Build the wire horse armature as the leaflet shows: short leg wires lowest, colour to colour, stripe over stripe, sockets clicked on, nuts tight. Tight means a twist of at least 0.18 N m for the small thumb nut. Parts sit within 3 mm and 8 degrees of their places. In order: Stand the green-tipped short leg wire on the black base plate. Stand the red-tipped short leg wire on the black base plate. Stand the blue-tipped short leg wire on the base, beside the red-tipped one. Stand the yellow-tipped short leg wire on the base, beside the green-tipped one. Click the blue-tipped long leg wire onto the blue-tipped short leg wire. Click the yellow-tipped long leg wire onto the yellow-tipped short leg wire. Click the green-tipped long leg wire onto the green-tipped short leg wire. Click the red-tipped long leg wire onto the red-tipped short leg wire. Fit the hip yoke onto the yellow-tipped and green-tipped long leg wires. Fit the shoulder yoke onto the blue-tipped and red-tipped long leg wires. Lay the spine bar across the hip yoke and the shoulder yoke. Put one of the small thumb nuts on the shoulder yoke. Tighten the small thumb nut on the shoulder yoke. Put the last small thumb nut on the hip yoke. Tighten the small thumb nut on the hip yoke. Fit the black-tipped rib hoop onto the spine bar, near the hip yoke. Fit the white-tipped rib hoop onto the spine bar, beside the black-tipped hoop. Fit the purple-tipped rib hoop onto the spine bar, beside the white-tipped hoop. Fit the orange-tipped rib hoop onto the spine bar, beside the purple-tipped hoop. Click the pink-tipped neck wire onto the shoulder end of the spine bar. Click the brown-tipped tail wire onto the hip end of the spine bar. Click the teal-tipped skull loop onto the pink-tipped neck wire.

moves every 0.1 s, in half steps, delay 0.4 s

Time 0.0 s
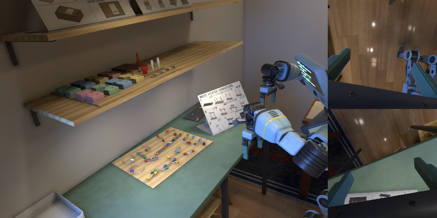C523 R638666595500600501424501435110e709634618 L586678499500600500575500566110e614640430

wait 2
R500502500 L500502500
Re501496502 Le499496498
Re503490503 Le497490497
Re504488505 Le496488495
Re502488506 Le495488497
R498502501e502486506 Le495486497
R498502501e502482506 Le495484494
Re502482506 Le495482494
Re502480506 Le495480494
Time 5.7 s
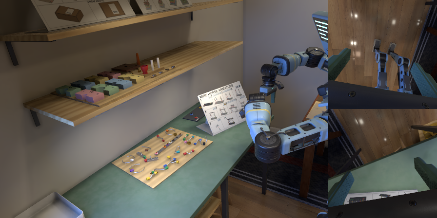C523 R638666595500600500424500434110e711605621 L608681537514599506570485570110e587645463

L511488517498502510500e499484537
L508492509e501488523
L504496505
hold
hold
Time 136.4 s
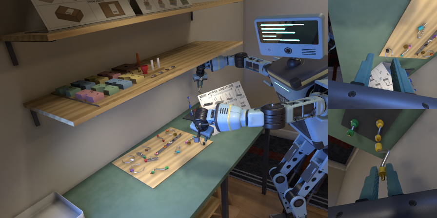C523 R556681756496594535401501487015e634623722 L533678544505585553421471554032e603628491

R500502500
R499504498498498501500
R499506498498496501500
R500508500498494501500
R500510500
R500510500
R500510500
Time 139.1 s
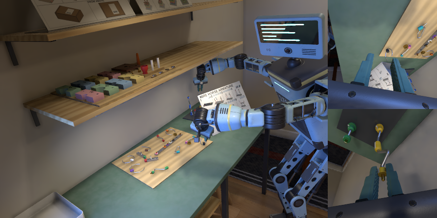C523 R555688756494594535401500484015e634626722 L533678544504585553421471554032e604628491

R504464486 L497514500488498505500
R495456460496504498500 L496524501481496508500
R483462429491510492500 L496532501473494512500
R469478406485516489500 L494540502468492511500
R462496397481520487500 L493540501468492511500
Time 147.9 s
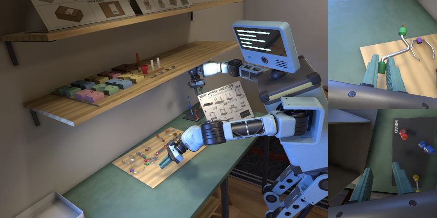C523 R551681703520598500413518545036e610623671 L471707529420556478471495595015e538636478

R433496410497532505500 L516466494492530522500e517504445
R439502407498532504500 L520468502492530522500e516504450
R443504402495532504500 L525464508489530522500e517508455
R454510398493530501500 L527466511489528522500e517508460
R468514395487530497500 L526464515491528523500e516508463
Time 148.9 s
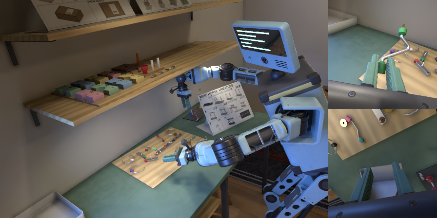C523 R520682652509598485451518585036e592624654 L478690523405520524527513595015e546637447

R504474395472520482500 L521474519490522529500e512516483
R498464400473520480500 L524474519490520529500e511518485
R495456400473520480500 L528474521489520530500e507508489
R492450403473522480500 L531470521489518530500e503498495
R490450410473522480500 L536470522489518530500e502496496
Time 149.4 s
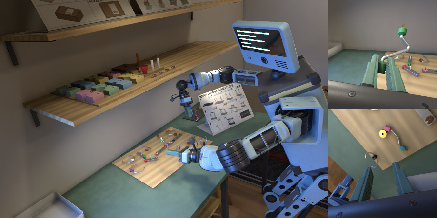C523 R522686626514592465473538588036e591628654 L484683527409502542541529587015e549639441

R487448415475524482500 L543468524487516531500e505502491
R485450419476526483500 L549472525484514531500e510510487
R483446423476526486500 L552468525484514531500
R481446427479526487500 L553468526484514531500
R483456439481526487500 L549476525486512527500
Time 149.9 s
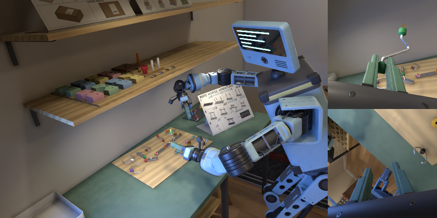C523 R521674596521576438502563578036e586629647 L492674533422483560545552573015e550641438

R484460449484522490500 L541476521489510525500
R488470463486516493500 L530482514491508518500
R491478474491512495500 L522488511495506512500
R496488485495508497500 L512494505498504507500
L505498503
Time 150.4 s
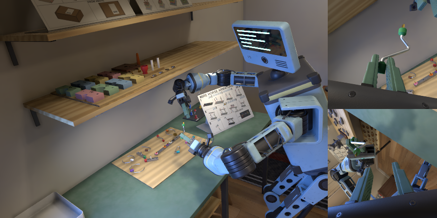C523 R517660576513559420528575560036e584629643 L505667540436473572535573558015e552641436

hold
R500500500
hold
R504506486497500497500
R510516468496502493500
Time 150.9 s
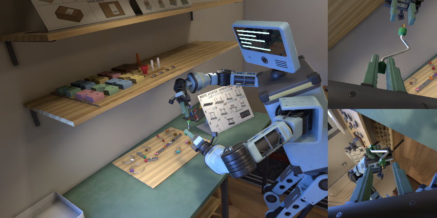C523 R515655570507553415537577551036e584629643 L511664543443470576530579553015e552640436

R512524454497502490500
R511524450496502493500
R507522455499502496500
R505518468
R503510482
hold
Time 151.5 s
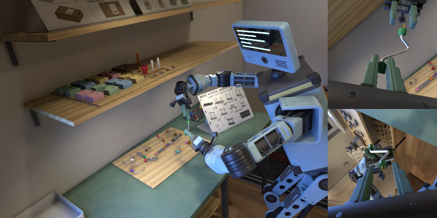C523 R517657566509551414540577550036e583631642 L511664543443470576530579554015e552640436

hold
hold
hold
R500500500499500498464
hold
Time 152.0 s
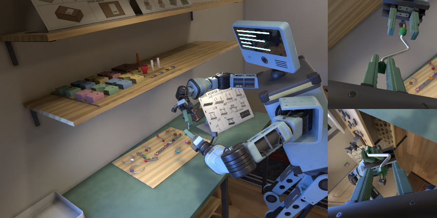C523 R518662557509550414543576549036e582633640 L511664543443470576530579554015e552640436

R500500500500500500500
hold
hold
hold
hold
hold
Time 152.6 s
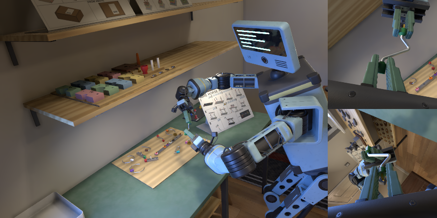C523 R518662557509550414543576548015e582633640 L511664543443470576530579554015e552640436

L500500500500500500517
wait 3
L505502493
L518508478
R499504506501498502500 L521516459500498497500e528514461
R502512524505494506500e502496506 L507522445503490487500
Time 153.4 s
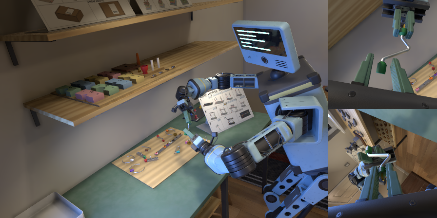C523 R518662557509550414543576549014e582633640 L511664543443470576530579554032e552640436

R504522546507488512500e506496513 L487524443505484478500
R507532572511480517500 L469520453507480471500
R509546586515476519500 L459522463507478471500
R508544592516474523500 L456518466507478471500
R508544589516474523500 L458520465507480471500
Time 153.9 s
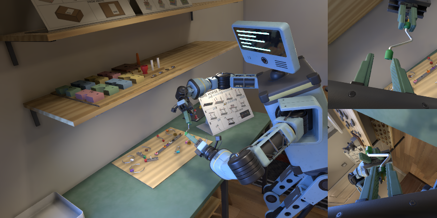C523 R518663561510552415539576552014e582633641 L513668533437473573532576556032e557642429

R508540589517476520500 L457520463507480471500
R509536586517476520500 L457520463507478471500
R509530583518474522500 L458520465507478471500
R510522578518474522500 L461520465507478471500e497484500
R509512570518474522500 L459520463506478469500
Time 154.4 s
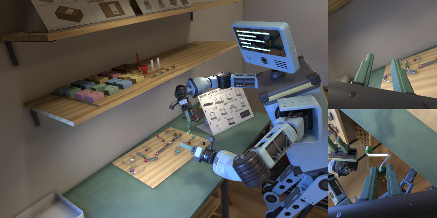C523 R520675584517565426511573567014e585634646 L502673523419488558539562568032e560642426

R509504565517474520500 L461522465506480469500
R511492558517474520500 L461522465507480471500
R512486555517472520500e515470519 L459522463507478471500
R509482558515472519500 L461520465507478471500
R508486563516472516500 L464520465507478471500
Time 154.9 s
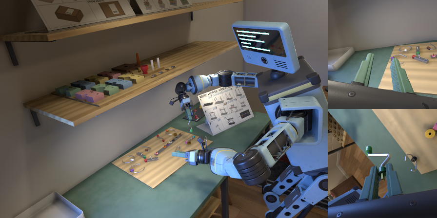C523 R523681604518579442480561577014e589633651 L491678513409508540539546580032e560639425

R505490569517472514500 L462522464506478469500
R504490574517470514500 L462522464506478469500
R502492578517470514500 L464522465509480470500e489478512
R501496582516470513500 L465520467509480470500
R497496585516470513500 L465520464506478469500
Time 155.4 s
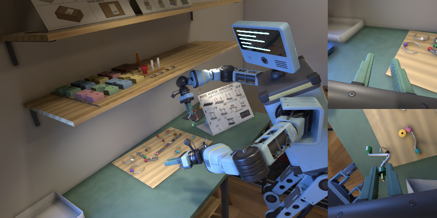C523 R525677621517589458451544575014e592626655 L481684503408531523533530590032e560637426

R497496588516468513500 L465522464506478469500
R498498589517468512500 L466522465507478471500
R497500591516468510500 L466520465507480471500
R497500591516468510500 L468520467507480471500
R500500591516468510500 L468520467507478471500
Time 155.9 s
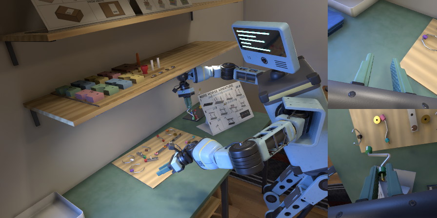C523 R525676640514596475429528565014e595623658 L472689494415552510522516596032e557632429

R505498591516468510500 L466520465506478469500
R510500590516468510500 L469518469507480471500e476490538
R515500591516468510500 L474516475507482476500
R523500590515466509500e531492529 L479512478505486481500
R528500588514466507500e538490531 L486510483503490485500
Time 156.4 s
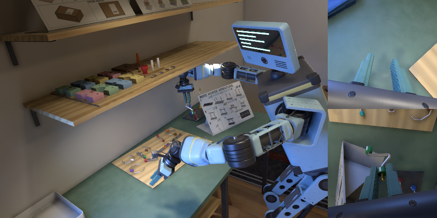C523 R524675667509599494409510541014e596622659 L462696484433575499504505600032e552629435

R533500587514466507500 L491504489502492490500
R541502588514466504500 L496504495
R546500587514466504500
R553502586514466504500 L500500500
R559502584513466503500
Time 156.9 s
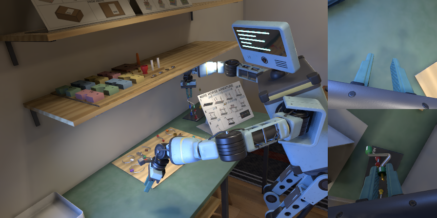C523 R530675691500600509401499511014e603621666 L456699478449586495491500600032e547628443

R564500584513466503500
R567500582513466503500
R567502582513466503500
R567502582513466503500
R567502582511466501500
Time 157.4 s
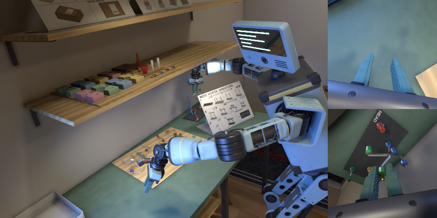C523 R541676713493598519402496482014e618622676 L456699478450587495490500599032e547629444

R563504580511468501500
R552510566511474501500
R538518546508480501500
R519524523506490501500
R504526507
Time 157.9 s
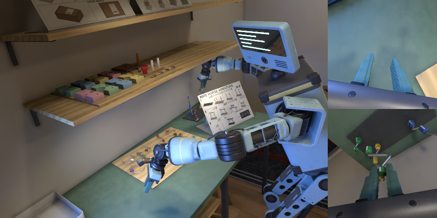C523 R559676735484595526413498451014e636624683 L456699478450586495490500599032e547629444

R498516501
hold
hold
R500500497
R500504497
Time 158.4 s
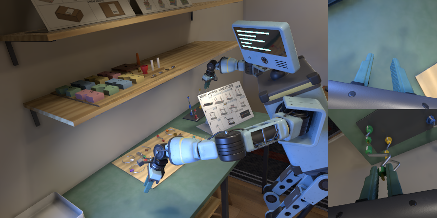C523 R568681746479593529421501439014e643627685 L456699478450586495490500599032e547629444

R502506499
R503508500497500500500
R504510499
R504510499
R504508499
R503510500
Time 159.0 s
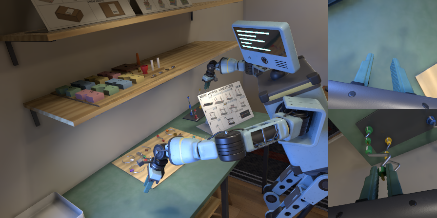C523 R568682745479593529421501439014e643628685 L456699478450586495490500599032e547629444

R500512500
R500512500
R500510500
R500510500
R500512500
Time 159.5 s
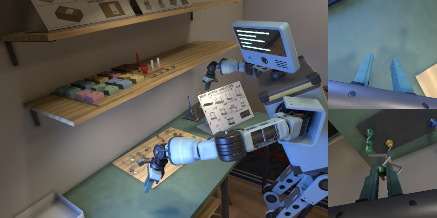C523 R569684745479594528421500439014e643629685 L456699478450586495490500599032e547629444

R500512500
R500512500
R500512500
R501516502
R501520502
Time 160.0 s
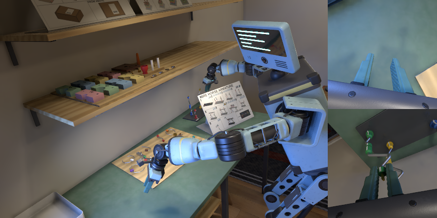C523 R569688745479594528421500439014e643630685 L456699478450586495490500599032e547629444

R503524503
R504524505
R500502503500500500500
hold
hold
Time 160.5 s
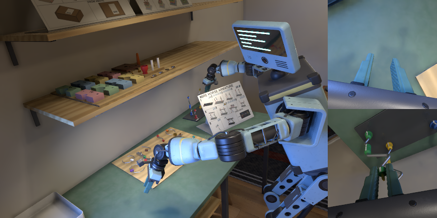C523 R568689745478593528421500439015e643630685 L456699478450586495490500599032e547629444

hold
hold
R497504500499500498517 L498502501500500500494
hold
L500500500
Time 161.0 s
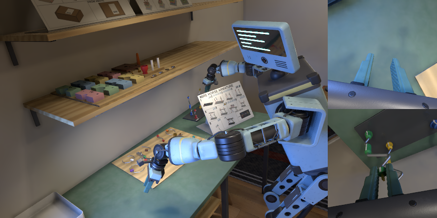C523 R568689745478593528421500439015e643630685 L456699478450586495490500599032e547629444

hold
R503488497
R508468491
R502452477495500504500
R483450460485502513500
